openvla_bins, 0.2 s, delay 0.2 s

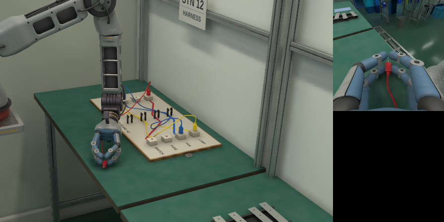R -207 157 1614, -4 77 -64, -100 -4 1, 0, tips 18 -9 146, 18 8 146, -18 12 147, -18 -15 147. Base. Camera 817, 4 -92 -39

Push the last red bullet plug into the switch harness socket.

131 118 125 147 127 117 13 128 128 128 128 128 128 128 128 128 128 129 128 128 128 128
